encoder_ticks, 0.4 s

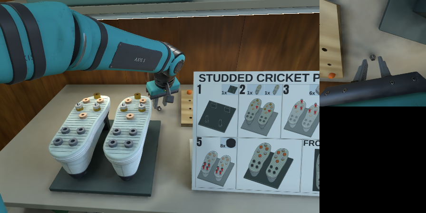R joints 42 4 110 21 55 -66, 586 -391 39, 35 8 -93, -22 98 0, 31. Base. Camera -83 -265 478, 82 -15 -55, -21 -98 -5
2531,2089,3302,2287,2678,1302,31,0,0,2048

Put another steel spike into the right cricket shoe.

2527,2095,3309,2288,2665,1302,31,0,0,2048
